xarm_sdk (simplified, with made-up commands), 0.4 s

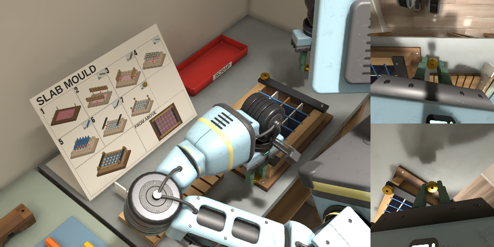R 518 -273 111, -1 0 -100, -54 -84 0, 26. L 345 142 95, 0 -1 -100, 7 100 -1, 26. Base. Camera -92 717 971, 55 -46 -70, -66 -75 -2
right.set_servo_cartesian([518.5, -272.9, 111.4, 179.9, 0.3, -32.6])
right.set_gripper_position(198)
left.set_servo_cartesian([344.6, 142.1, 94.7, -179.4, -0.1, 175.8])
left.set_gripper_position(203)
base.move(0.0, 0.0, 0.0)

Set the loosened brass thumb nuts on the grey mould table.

right.set_servo_cartesian([522.9, -276.0, 51.4, 179.8, 0.4, -60.7])
right.set_gripper_position(0)
left.set_servo_cartesian([344.1, 141.9, 43.7, -179.5, -0.2, 154.9])
left.set_gripper_position(0)
base.move(-0.1, 0.0, 0.0)
